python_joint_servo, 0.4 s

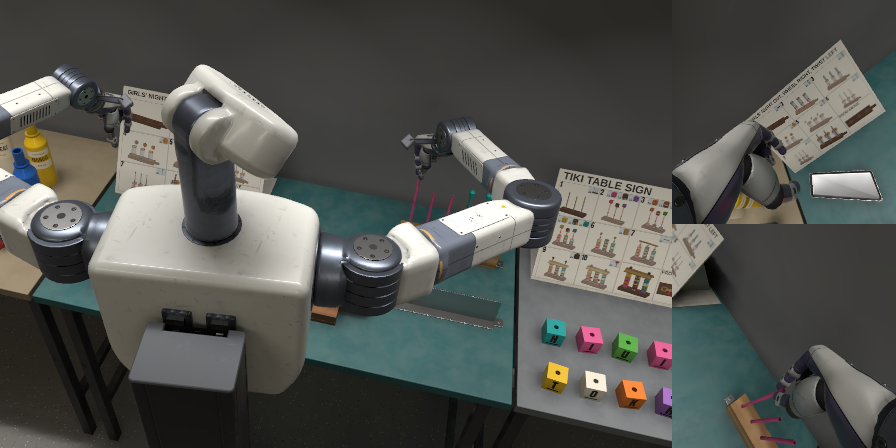R joints 82 57 -95 78 85 -41 6, 667 -356 263, 0 1 -100, 96 29 1, 0, tips 15 37 125, 16 54 126, 6 44 68, -10 40 60, -21 39 54. L joints 89 65 -96 93 75 -48 25, 622 361 314, 0 0 -100, -99 17 0, 27, tips 15 -18 124, 15 -76 126, 7 -44 74, -10 -40 66, -21 -39 59. Torso joints 871. Base. Camera -561 -174 1281, 71 1 -71, 8 -99 7
right.servo_j([1.439, 0.987, -1.658, 1.354, 1.477, -0.713, 0.112])
right.gripper.move(0.000)
right.move_thumb(0.015, 0.037, 0.125)
right.move_index(0.016, 0.054, 0.126)
right.move_middle(0.006, 0.044, 0.068)
right.move_ring(-0.010, 0.040, 0.060)
right.move_little(-0.021, 0.039, 0.054)
left.servo_j([1.554, 1.136, -1.676, 1.621, 1.306, -0.844, 0.430])
left.gripper.move(0.027)
left.move_thumb(0.015, -0.018, 0.124)
left.move_index(0.015, -0.076, 0.126)
left.move_middle(0.007, -0.044, 0.074)
left.move_ring(-0.010, -0.040, 0.066)
left.move_little(-0.021, -0.039, 0.059)
torso.move(0.871)
base.move(0.000, 0.000, 0.000)

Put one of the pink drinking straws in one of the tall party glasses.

right.servo_j([1.565, 0.982, -1.682, 1.523, 1.386, -0.826, 0.331])
right.move_thumb(0.016, 0.042, 0.123)
right.move_index(0.017, 0.048, 0.124)
right.move_middle(0.006, 0.044, 0.065)
right.move_ring(-0.010, 0.041, 0.058)
right.move_little(-0.021, 0.041, 0.054)
left.servo_j([1.562, 1.136, -1.685, 1.620, 1.310, -0.843, 0.429])
left.move_thumb(0.015, -0.017, 0.124)
left.move_middle(0.007, -0.044, 0.073)
torso.move(0.870)
